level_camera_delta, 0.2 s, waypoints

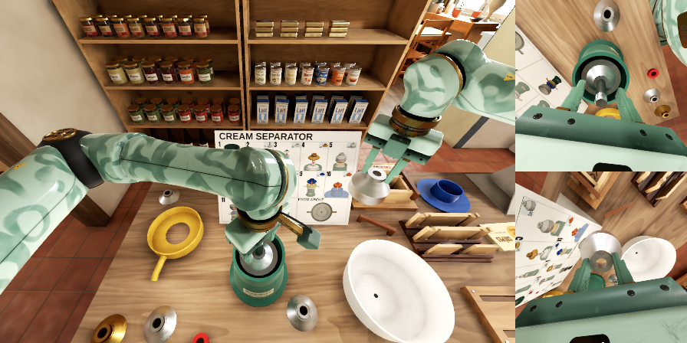R 275 317 305, -1 100 0, 77 0 -64, 39. L 2 393 167, -1 100 0, -71 0 -70, 55. Base. Head 0 46. Camera 579, 0 72 70, 100 0 0

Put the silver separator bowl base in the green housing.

R500499500500500500461 L499476502 B500500500
